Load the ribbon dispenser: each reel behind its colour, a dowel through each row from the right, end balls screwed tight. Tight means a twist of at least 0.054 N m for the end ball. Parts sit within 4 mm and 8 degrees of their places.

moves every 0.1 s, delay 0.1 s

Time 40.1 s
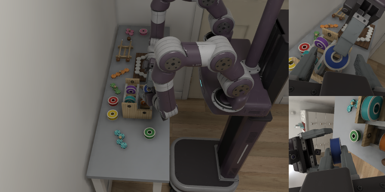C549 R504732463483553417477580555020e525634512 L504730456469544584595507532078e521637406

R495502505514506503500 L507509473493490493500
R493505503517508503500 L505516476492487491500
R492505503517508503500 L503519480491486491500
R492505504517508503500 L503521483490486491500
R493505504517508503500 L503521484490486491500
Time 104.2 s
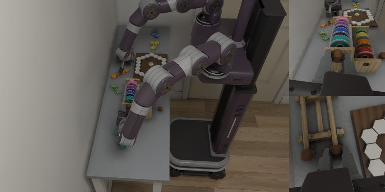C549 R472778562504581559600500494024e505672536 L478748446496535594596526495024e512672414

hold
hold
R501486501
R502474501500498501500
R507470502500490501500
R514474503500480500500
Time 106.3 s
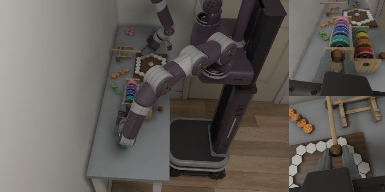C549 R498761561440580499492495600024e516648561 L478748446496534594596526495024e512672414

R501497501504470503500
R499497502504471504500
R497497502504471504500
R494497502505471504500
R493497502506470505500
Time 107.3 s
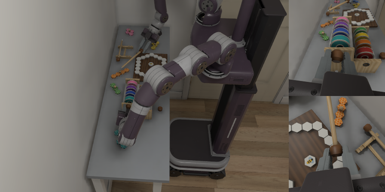C549 R493759561454575453414475545024e521646588 L478748446496535594596526495024e512672414

R495497499505472505500
R495497493504475505500
R496498487503479504500
R497498483502487503500
R499499484
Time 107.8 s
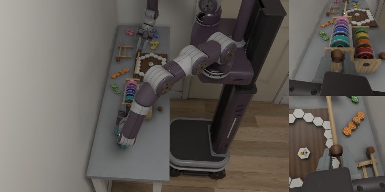C549 R490758557470576443406466505024e518646585 L478748446496535594596526495024e512672414

R501499490
hold
R501499500
hold
hold
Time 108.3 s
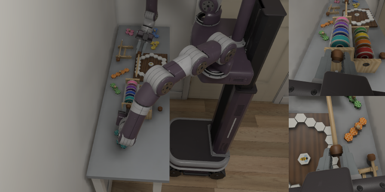C549 R490758554469576443406466505024e517646583 L478748446496535594596526495024e512672414

hold
hold
R500499500
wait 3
R497499496500499500500 L497498500500501500500
R492499491 L494497499
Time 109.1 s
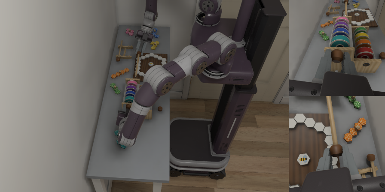C549 R489758553470576443406466505024e517646583 L477747446496535594596526494024e512672414

R490500486500499500500 L496498499
R492500485
R496499487 L501499500
R500498491
R501499496499500500500
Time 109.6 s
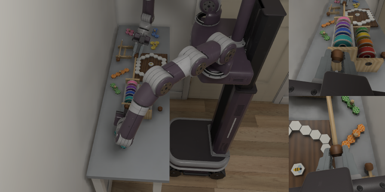C549 R486758547470576443406466504024e515646576 L476747445497534594596526494024e512673414

hold
hold
hold
hold
R500499500
R500499498
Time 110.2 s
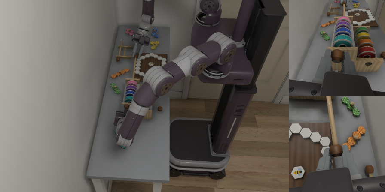C549 R486758546470576442406466504024e514646576 L476747445497534594596526494024e512673414

R500499495
R501499494
R501499494
hold
hold
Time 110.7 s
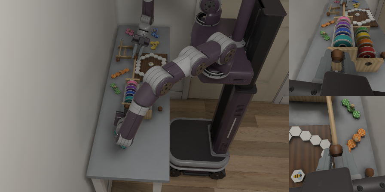C549 R485758543470576442406466504024e514646574 L476747445497534594596526494024e512673414

hold
R501499491
R500499481
R500499472
R500499467
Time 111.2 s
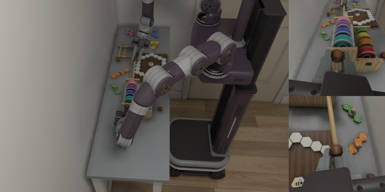C549 R485758536471576442406467504024e513646568 L476747445497535594596526494024e512673414

R500499464
R500499464
R500499470
R500499477
R501499488
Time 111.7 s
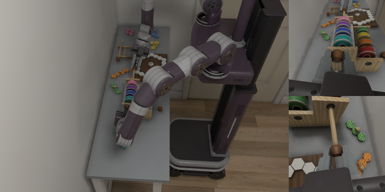C549 R484758519470576443406466504024e513646553 L476747445497534594596526494024e512673414

hold
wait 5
R502499501
hold
hold
R501499492
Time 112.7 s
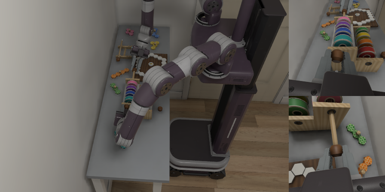C549 R484758518470576442406466504024e513646553 L476747445497534594596526494024e512673414

R500498482501499500500
R500498475
R500499472
R500499477499499500500
R500499485
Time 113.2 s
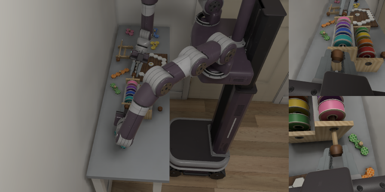C549 R483758507470577443406466503024e514646542 L476747445497534594596526494024e512673414

R501499493
hold
hold
hold
R502499501501500500500
hold
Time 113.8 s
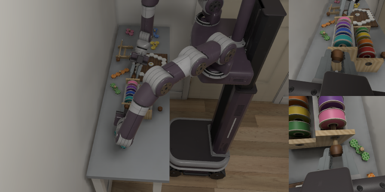C549 R483758505471577443406466503024e515646541 L476747445497534594596526494024e512673414

hold
R502499500
R501499499
R501499496
R501499494
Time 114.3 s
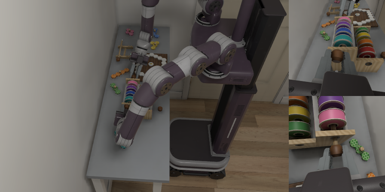C549 R483758503471577444406466503024e515646540 L476747445497535594596526494024e512673414

R501499493
R501499493
R501499495
hold
hold
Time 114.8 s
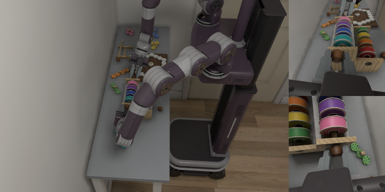C549 R483758501470577444406466503024e515646538 L476747445497534594596526494024e512673414

hold
R502499501500499500516
hold
R501499501
hold
R502495505499501500500 L506502501
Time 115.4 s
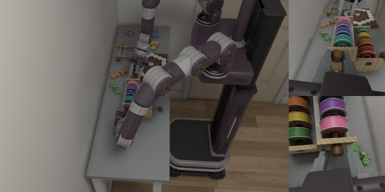C549 R483758501471577443406466503040e515646538 L476747445497534594596526494024e512673414

R505487512499504500500 L515507500500501500500
R503484518498510501500 L526513499
R497489519497520501500e502492504 L536519499e504503494
R491497519496526500500 L537520499
R488502518495529500500 L532517499
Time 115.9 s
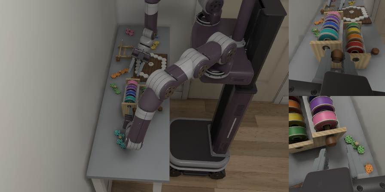C549 R481753510454574451411467533040e517642540 L491756444497534594596526494024e516675409

R487503517495529501503 L520511500
R488503518496529501500 L509504501
R488503518496530501500 L503500501
R489502518495530501500
R490503518495530501500
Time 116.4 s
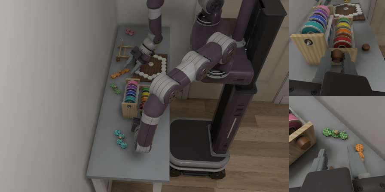C549 R475755517435570472437471572043e518645535 L494758444498535594596526493024e517676407

R490503518495529501500
R490503518495529501500
R490503518495530501500 L501499501
R492503518495530501500
R493504518495530501500
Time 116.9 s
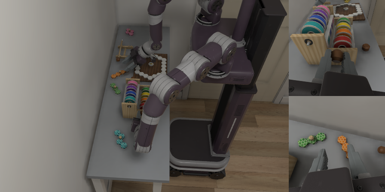C549 R470757527427569502483479596043e519649528 L494758444497535594596526493024e517676407

R493504518496530501500
R493504517495530500500
R494504517495529500500
R494504517495529501500
R494504517495529501500
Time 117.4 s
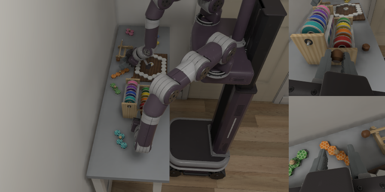C549 R465760536436570533535487593043e518652523 L494758444497535594596526493024e517676407

R495504517495530500500
R496504516495529500500
R496504515495529501500 L501499501500501500500
R496504515495529501500
R496504515495529500500
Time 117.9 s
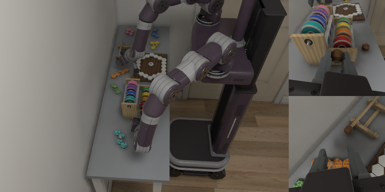C549 R462762544460573555578495563043e513657524 L494758444498535594596526492024e517676408

R496504515495529500500
R496505514495529501500
R497505513495529501500
R497504513495528500500
R497504511495525500500
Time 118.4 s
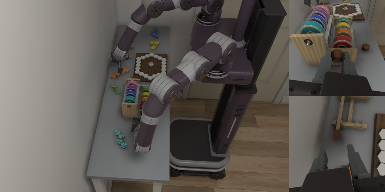C549 R459765551492578562599499515043e507667530 L494758444498535594596526492024e517676408

R498503509496521501500
R499502507497514501500
hold
hold
R501499500500500500500
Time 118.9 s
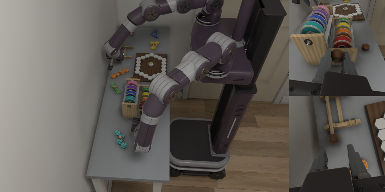C549 R458766554504581559600500493043e505673533 L494758444498535594596526492024e517676408

hold
R501499501
R500503505
R498510511
R497518516
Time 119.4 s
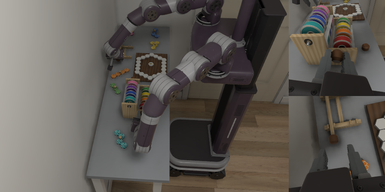C549 R457768556504581559600500493043e505675535 L494758444498535594596526492024e517676408

R498523519
R499521517
R500515512
R501508507
R502503504
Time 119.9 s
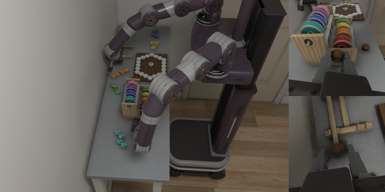C549 R456777563505581559600499493043e504684539 L494758444498535594596526492024e517676408

hold
hold
hold
R501499501500500501460
R501499501500500501460
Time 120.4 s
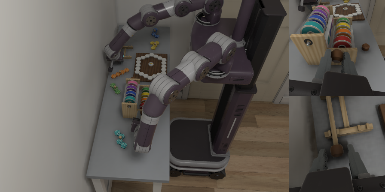C549 R457778563504581559600500493028e504684539 L494758444498535594596526492024e517676408

R501499501500500500471
hold
hold
hold
R501487500
R504475500500498500500
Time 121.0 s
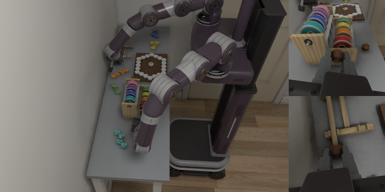C549 R457777563504581559600500493024e504682539 L494758444498535594596526492024e517676408

R517470500500493500500
R533473501500487500500
R545482501500482500500
R550492501500479499500
R548499501500476499500
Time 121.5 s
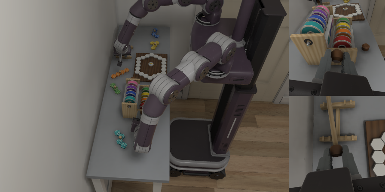C549 R470766562490581558599501516024e509656536 L494758444498534594596526492024e517676408

R543501501500473499500
R535501501500472499500
R526501501500472499500
R519502501500471499500
R514502500500471500500
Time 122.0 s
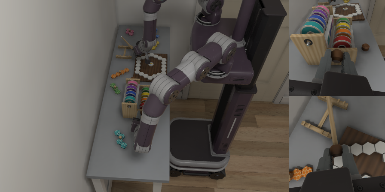C549 R489766562465581546579500561024e517650537 L494758444498534594596526492024e517676408

R511501500499471500500
R510501499499471500500
R509501500500471500500
R508501500501471501500
R508501500502472501500
